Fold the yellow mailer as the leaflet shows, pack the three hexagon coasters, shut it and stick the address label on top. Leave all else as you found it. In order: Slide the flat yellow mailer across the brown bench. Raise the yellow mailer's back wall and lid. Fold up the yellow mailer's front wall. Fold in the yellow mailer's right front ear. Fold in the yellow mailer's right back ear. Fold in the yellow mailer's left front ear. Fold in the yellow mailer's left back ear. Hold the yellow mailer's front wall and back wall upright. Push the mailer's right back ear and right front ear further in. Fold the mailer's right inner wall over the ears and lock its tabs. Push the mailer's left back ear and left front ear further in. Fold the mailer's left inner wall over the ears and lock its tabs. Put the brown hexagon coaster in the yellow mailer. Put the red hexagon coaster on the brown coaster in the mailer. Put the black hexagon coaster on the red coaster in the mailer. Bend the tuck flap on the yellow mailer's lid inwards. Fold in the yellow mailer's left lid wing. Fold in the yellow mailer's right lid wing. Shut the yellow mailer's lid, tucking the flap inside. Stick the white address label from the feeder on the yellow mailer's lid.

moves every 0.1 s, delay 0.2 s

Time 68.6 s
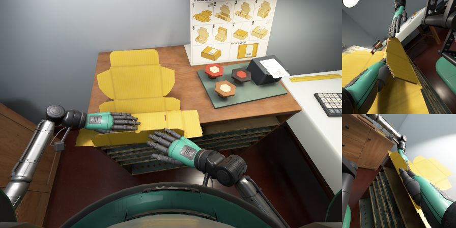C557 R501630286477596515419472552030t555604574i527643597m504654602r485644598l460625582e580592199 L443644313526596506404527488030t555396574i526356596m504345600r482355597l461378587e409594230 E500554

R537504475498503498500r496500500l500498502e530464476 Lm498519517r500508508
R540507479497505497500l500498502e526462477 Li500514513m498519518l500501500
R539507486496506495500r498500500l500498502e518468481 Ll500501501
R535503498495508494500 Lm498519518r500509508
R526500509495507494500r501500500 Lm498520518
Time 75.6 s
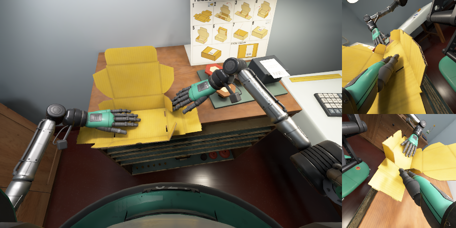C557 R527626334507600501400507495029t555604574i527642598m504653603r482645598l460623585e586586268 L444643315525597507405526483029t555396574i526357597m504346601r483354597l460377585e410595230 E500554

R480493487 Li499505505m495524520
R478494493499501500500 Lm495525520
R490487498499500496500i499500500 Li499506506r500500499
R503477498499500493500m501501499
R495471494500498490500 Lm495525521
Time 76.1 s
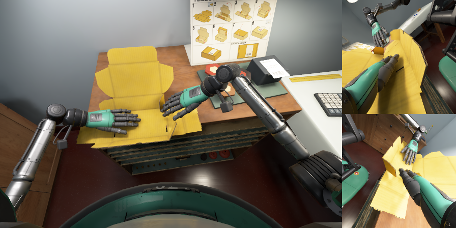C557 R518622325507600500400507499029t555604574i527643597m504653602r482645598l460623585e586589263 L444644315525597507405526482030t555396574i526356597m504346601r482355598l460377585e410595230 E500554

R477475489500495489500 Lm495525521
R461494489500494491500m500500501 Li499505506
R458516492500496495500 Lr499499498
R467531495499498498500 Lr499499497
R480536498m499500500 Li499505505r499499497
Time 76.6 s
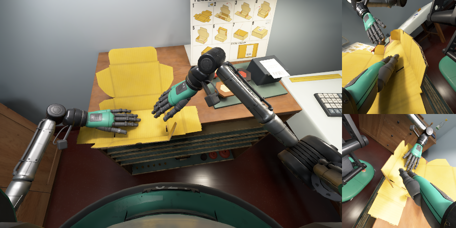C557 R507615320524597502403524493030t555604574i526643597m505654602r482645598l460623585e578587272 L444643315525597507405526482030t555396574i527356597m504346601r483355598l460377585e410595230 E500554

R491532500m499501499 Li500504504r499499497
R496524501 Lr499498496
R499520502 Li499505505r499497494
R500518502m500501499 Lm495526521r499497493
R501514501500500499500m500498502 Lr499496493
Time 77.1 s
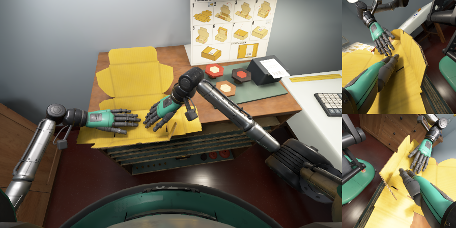C557 R502628319524597502403524493030t555604574i526643597m504655600r482645598l460623585e574590270 L444643315525597507405526482030t555396574i527356597m505346601r483355598l460377585e410595230 E500554

Rm499498502 Li500505505r500499498
Rm499496504 Lr500502504
Rm499495505 Li500505505m495526521r500503504
Ri501500500m499493508 L498511500i499505506r501503504
Rm499492509 L498501493495502509500i499506506
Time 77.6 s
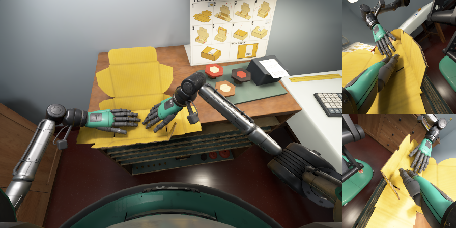C557 R502630320520598503402520493032t555604574i526643597m505657596r482645597l460623585e575591268 L444643315525597507405526482029t555396574i527357597m505346601r482354596l460377585e410595230 E500554

Rm499491510r501500500 L497489487496505509500i500505506m495526521
Rm499491511 L497481489i501503503
Rm498490512 L494477493497501507500i501498498m503522516
Rm497490512 L479475494497500506500i500495495m500511507e488492499
Rm497491511 L464473493498500505500m501504502
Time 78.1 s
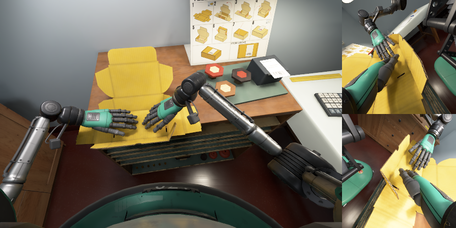C557 R501630319519598503402519493031t555604574i527643597m506656597r483645597l460623585e575591267 L443637311520598504403520485018t555396574i526362602m497363617r483355597l460377585e407593227 E500554

Rm497493508 L458473493497496501500i500497497m505484488
Rm497492509 L460475495496492497500m506478483
Rm497491510 L467481497494488494500m505480484
L476486499494485492500m502489490
Rm496491511 L483491499493484491500m501495495
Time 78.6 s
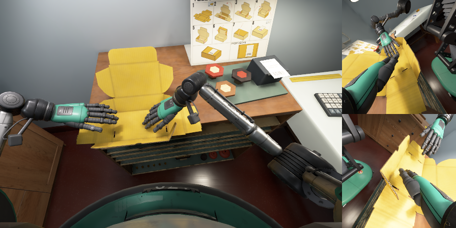C557 R501630319519598503402519493031t555604574i527643597m505656599r483645597l460623585e575591267 L426623308519598501404519477026t555396574i526357597m503354609r483355597l460377585e400589225 E500554

Rm496490511 L486493499493484491500
L487494500494484492500
Rm496491510 L489496500494484491500
Rm496490510 L490497500494484491500
Rm496490511 L492498500493485491500
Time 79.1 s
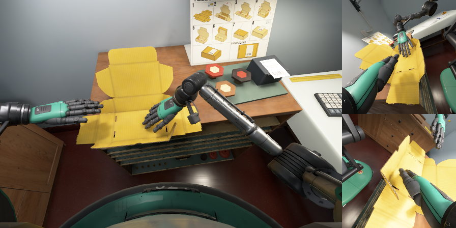C557 R501630319518598503402519492031t555604574i527643597m505655600r483645597l460623585e575591267 L418618307535593498421529446029t555396574i526357597m504346602r483355597l460377585e402589220 E500554

L493499500493485492500
Rm496488512 L494501499493484492500
L495501498494484491500
L496501498494485491500
Rm497488512 L496500498493485491500
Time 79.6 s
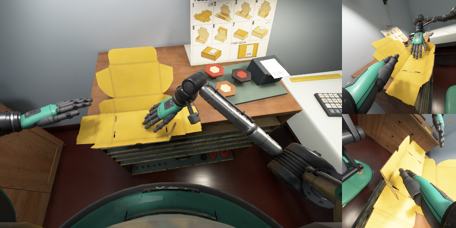C557 R501630319518598503402518492030t555604574i527643597m504655600r483645597l460623585e575591267 L416617306548588499442531425029t555396574i526357597m504346602r483355597l460377585e406591216 E500554

Rm497488512 L497501497493485491500
Rm497487512 L497501497493485491500
L497501497493485491500
Rm497487513 L498501497493484491500
Rm497487513 L499502497493484491500
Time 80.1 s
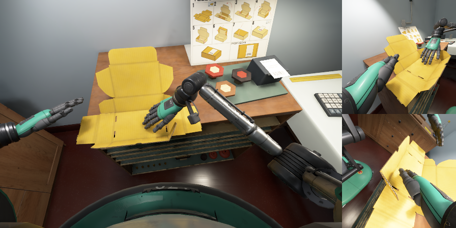C557 R501630319518598503402518492030t555604574i527643597m504654601r483645597l460623585e575591267 L415617304561579505470529409029t555396574i526357597m504346602r483355597l460377585e412593209 E500554

L499501497493485491500
L500502497493485491500
L501504498493485491500
Rm497486514 L504508499493485491500e515499486
L507511500494485491500e511495482
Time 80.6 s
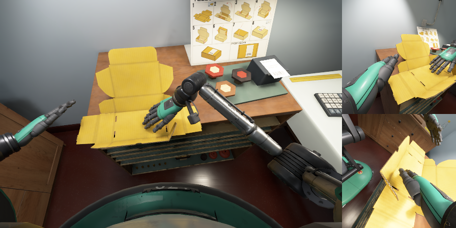C557 R501629319518598503402518492030t555604574i527643597m504654601r483645597l460623585e575591267 L415617302571569514501519402029t555396574i526357597m504346602r483355597l460377585e420594203 E500554

L509514501494485491500e508492480
L509515501494486491500e505491482
Rm497486514 L509515501494487492500e503491484
L508513501495490494500e502493487
L507510502496492496500e502495491
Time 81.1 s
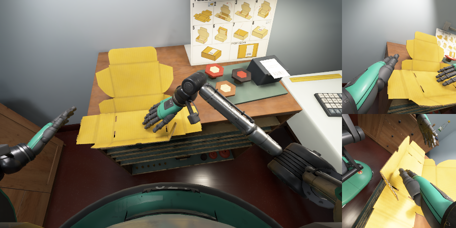C557 R501629319518598503402518492030t555604574i527643597m504654601r483645597l460623585e575591267 L419623303575560526529506404029t555396574i526356597m504346602r483355597l460377585e426591194 E500554

L504506502498495498500e502497495
Rm497486513
Rm497487513
hold
Rm497486513
hold
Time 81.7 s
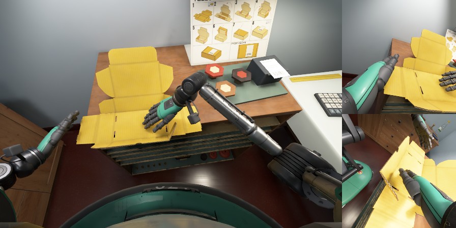C557 R501629319518598503402518492030t555604574i527643597m504654602r483645597l460623585e575591267 L421626303575558532538500408029t555396574i526356597m504346602r483355597l460377585e427589190 E500554

L499501502
hold
L499501502
Rm497486513
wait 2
Lt504502501i500501500
Lt524522509i498504503m500503502r500501501
Lt530554526i497508507m500508505r501503502l502499500
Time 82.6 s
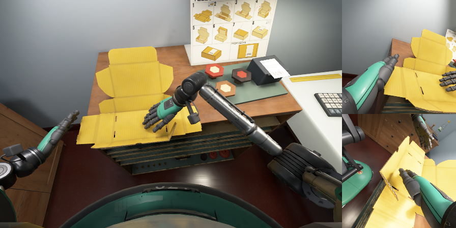C557 R501629319518598503402518492030t555604574i527643597m504654602r483645597l460623585e575591267 L421626303575558531538500408029t555396574i526357597m504346602r483355597l460377585e426589190 E500554

Lt509586537i495511508m500518506r503509506l505499499
Lt466602532i496509506m499518503r504509505l508498499
Lt435589511m499510500r504510504l507499499
Rm497485514 Lt447555495m500505499
Lt468527489i500501501
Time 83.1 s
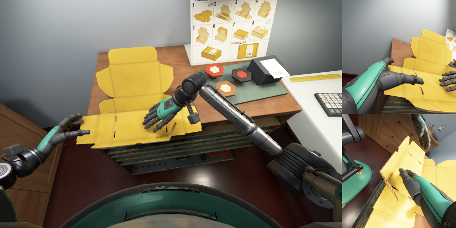C557 R501629319518598503402518492030t555604574i527643597m504654602r483645597l460623585e575591267 L421626303575558531538500408096t561496617i521369606m504367609r486365603l467376585e426589190 E500554

Lt492511492
Lt495504495
hold
L503501503t497500499e497499500
Rm498485514 L518504510e491496499
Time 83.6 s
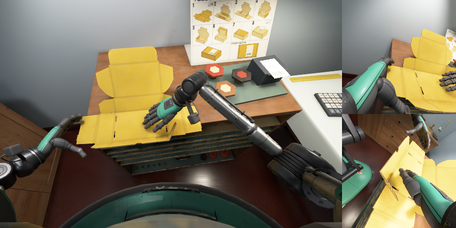C557 R501629319518598503402518492030t555604574i527643597m504653602r483645597l460623585e575591267 L421626303575558531538500408096t516536606i521370607m504369608r488369605l469375583e426589190 E500554

L529506517e493500503
L522504525500499499500
L508501531500498499500
L503502531500497500500
Rm499486514 L503503527500497501500t501500500
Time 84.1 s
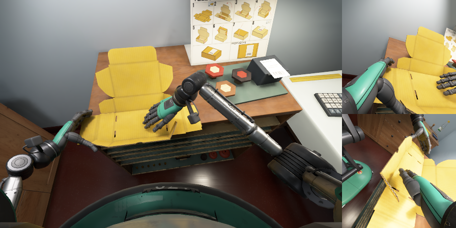C557 R501629319518598503402518492030t555604574i527643597m503653602r483645597l460623585e575591268 L429628311576557532539500408096t514536606i521370607m504369608r488369605l469375583e424589193 E500554

L509503520500497500500
L513502515499497500500t501500500
Rm499486513 L515502512
Rm499487512 L516501512l500501501
L518502509500502500500
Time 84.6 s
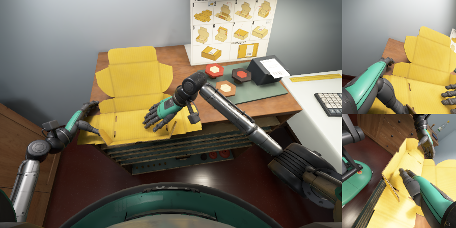C557 R501629319518598503402518493030t555604574i527643597m504653602r483645597l460623585e575591267 L434629322574557535543500410096t515537606i521370607m504369608r488369605l469375583e424594201 E500554

L517501505500504500500l500500501
L507501500500509500500
Rm500486513 L495501495500512500500
L489501493499514500500t501500501
L489500490499514500500
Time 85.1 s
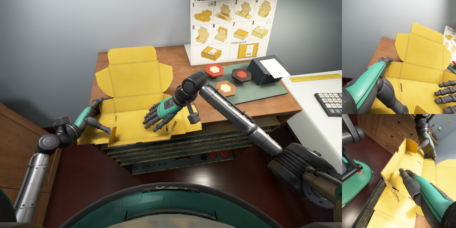C557 R501629319518598503402518493030t555604574i527643597m504653602r483645597l460623585e575591267 L440629324577557528534500406096t515536606i521368606m504369608r488369605l470376584e423596205 E500554

L494498481500513500500i499503502
Rm499487513 L500496471500510500500t500500499l499498498
L508496468499506500500t499500499i498505503
L514497473i498506504
Rm499487512 L518499482
